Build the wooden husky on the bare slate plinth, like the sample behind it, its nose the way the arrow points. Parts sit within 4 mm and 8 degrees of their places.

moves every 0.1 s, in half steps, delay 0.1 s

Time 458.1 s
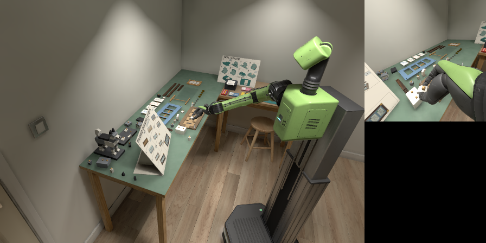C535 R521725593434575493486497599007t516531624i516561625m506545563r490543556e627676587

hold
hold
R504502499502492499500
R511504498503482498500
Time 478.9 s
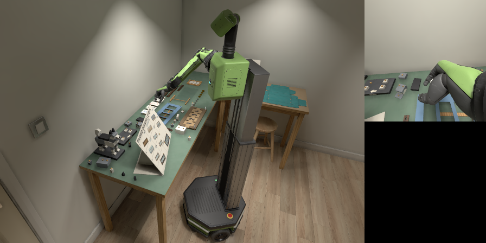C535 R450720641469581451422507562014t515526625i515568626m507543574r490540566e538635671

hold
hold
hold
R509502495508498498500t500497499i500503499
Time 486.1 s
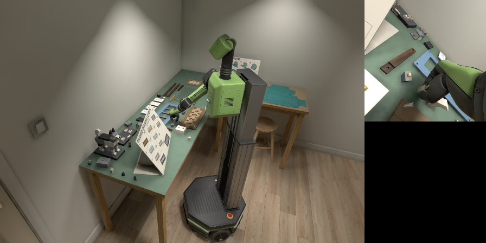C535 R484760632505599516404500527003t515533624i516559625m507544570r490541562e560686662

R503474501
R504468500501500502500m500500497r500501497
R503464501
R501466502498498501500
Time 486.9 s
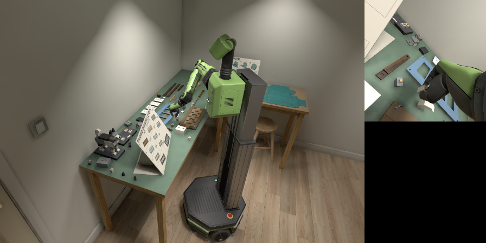C535 R484748632504599517404499526003t515533624i516559625m507544564r490542556e533656671

hold
hold
hold
R477500497498492501500
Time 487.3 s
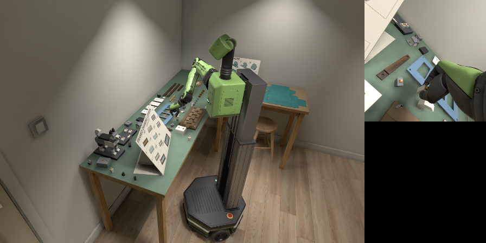C535 R484748632504599517404500527003t515533624i516559625m507545563r490543556e530654671

R457500492495482503500
R437498490493472504500
R427494488493466504500
R420488488495462503500
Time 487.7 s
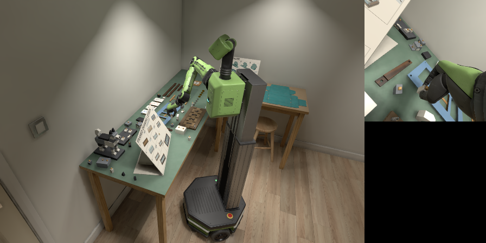C535 R476748630501599514401499515003t515533624i516559625m507545563r490543556e525651670

R421484487495462503500
R423478486496462505500
R427472488496462505500t502511497
R431468488496464505500
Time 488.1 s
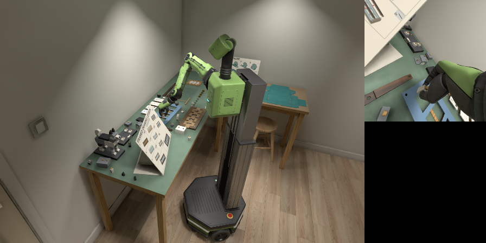C535 R457744627495599509401497484003t515533624i516559625m507545563r490543556e513641666

R434462489497464504500
R437456490498462504500
R440450491499462503500
R444444490499462503500
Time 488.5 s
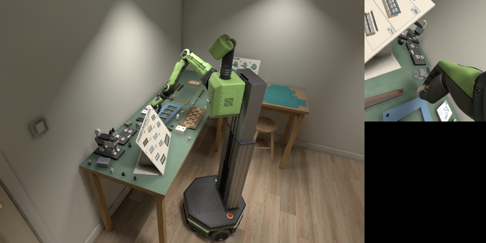C535 R443736625491599506410494458004t516533624i516559625m507545563r490543556e506632662

R447440491501462502500
R451436491501462502500
R455430489502462503500
R460424490504462502500
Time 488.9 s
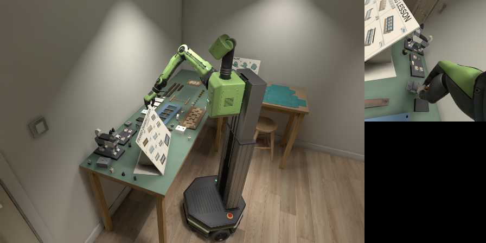C535 R433724623488599504423493437004t516533624i516559625m507545563r490543556e502625658

R465418490504464500500
R469414490504464500500
R474414491504464500500
R483430494504472500500
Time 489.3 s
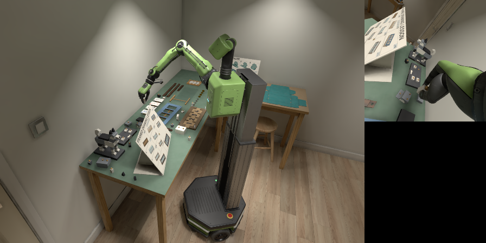C535 R424705621486599503446495416004t516533624i516559625m507545563r490543556e498613649

R493452495502482499500
R499476498500490500500
R498492501
hold
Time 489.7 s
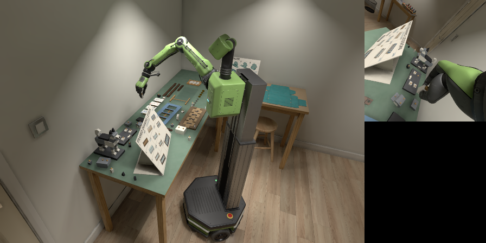C535 R423696620486599503456497410004t516533624i516559625m507545563r490543556e498610647

hold
B501500501
B510500507
B524500518
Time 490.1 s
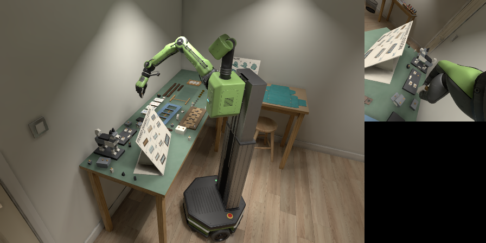C535 R423696620486599503456497410004t516533624i516559625m507545563r490543556e497610647

B539501530
R487506493 B547502538
B548502537
B539501528
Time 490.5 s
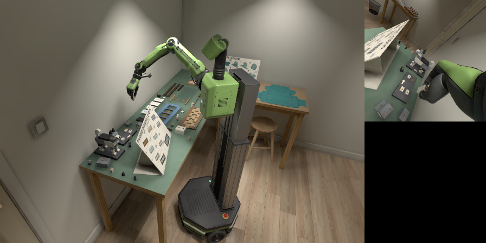C535 R400697603486599502464497407004t516533624i516559625m507545563r490543556e470610635

B522501515
R511494506
hold
hold
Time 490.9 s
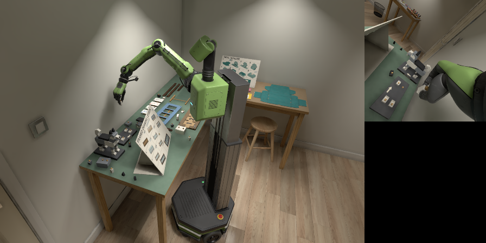C535 R390696594486599502468497405004t516533624i516559625m507545563r490543556e461610631

hold
R494504496
hold
hold
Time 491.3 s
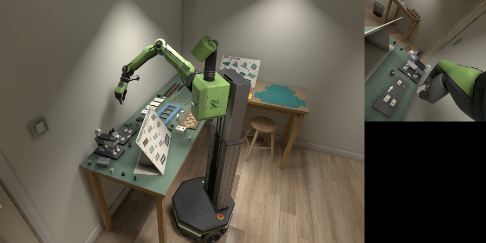C535 R391696594486599502468497405004t516533624i516559625m507545563r490543556e462610631

hold
hold
hold
hold
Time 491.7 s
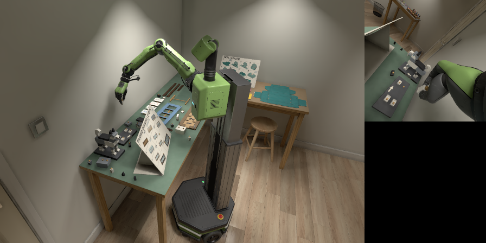C535 R391696595486599502468497405004t516533624i516559625m507545563r490543556e462610631

R500504500
R502514499e500516500
R500526500e500526500
R500538500e500536500
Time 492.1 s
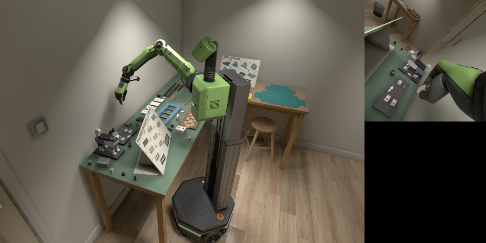C535 R391698595486599501468497405004t516533624i516559625m507545563r490543556e462613631

R500548500e500544500
R499554498e497548499
R499554498e497548499
R499552498e497546499
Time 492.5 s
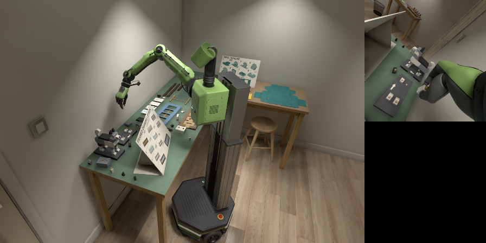C535 R391707595486599502467497405004t516533624i516559625m507545563r490543556e462620631

R497546499e500546500
R497546499e500546500
R497546499e500546500
R497546499e500546500
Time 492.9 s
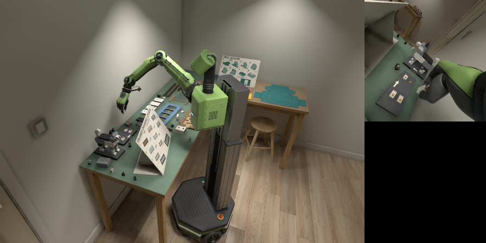C535 R391718595485599502467497406004t516533624i516559625m507545563r490543556e462630631

R497544499e500544500
R497546499e500546500
R499546498e500546500
R499548498e500546500
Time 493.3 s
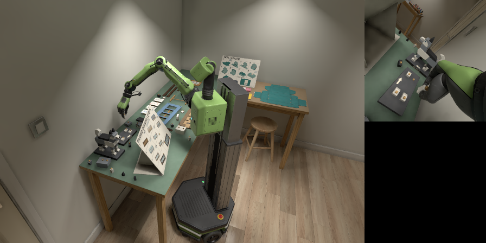C535 R391728595485599502467497406004t516533624i516559625m507545563r490543556e462640631

R499548498e500546500
R497548499e500546500
R497546499e500544500
R497544499e500544500
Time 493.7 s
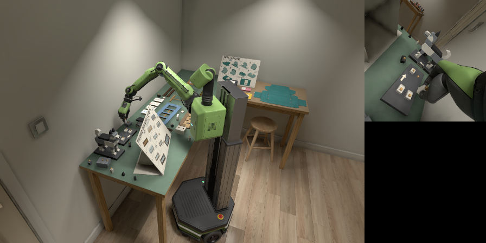C535 R391738595485599502467497406004t516533624i516559625m507545563r490543556e462650631

R497538499e500544500
R499530498e502538499
R500520500e500524500
hold
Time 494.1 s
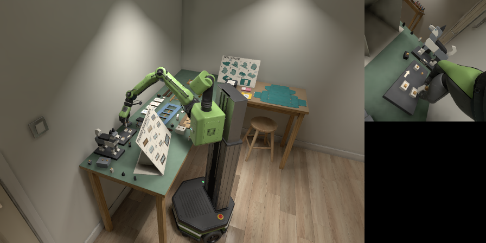C535 R391746595486599502468497405004t516533624i516559625m507545563r490543556e462660631

hold
hold
hold
hold
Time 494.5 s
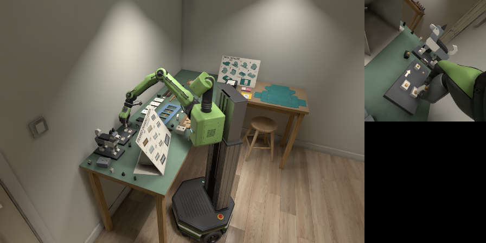C535 R391747595486599501468497405004t516533624i516559625m507545563r490543556e462661631

R501506497501500502500
R502512495502500504500
R503512497
R502508499501502502500t501510497i502488496
R502506499
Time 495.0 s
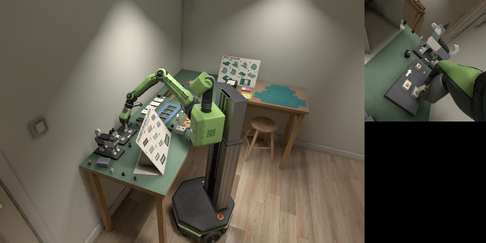C535 R391749594484599502468497405004t516533624i516559625m507545563r490543556e462661632

R502506499
R500504500
R499504498
R499506498501502502500
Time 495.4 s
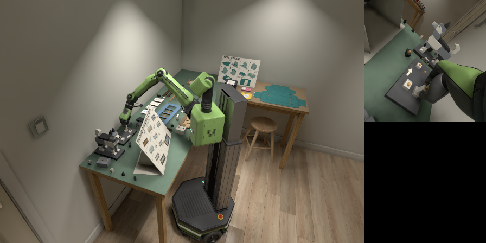C535 R392750594484599503467497406004t515533624i516559625m507545563r490543556e462662632

R499508498
R502504499503502501500
hold
hold
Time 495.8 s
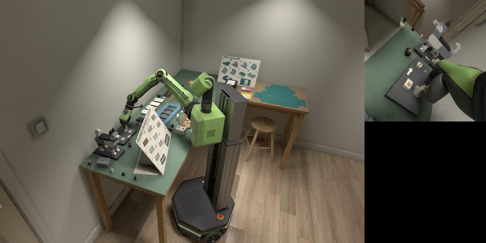C535 R391751594483598503466497406004t515533624i516559625m507545563r490543556e462662632

hold
R498504501499504498500
R497506499501506497500
R499506498501504497500
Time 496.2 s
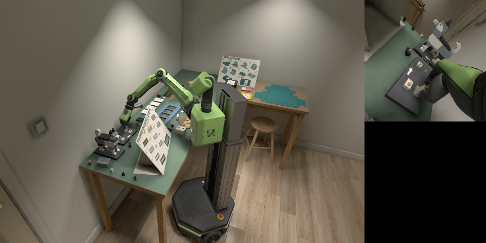C535 R392752594483599504465498407004t515533624i516559625m507545563r490543556e461662631

R499504498
R500504500
hold
hold
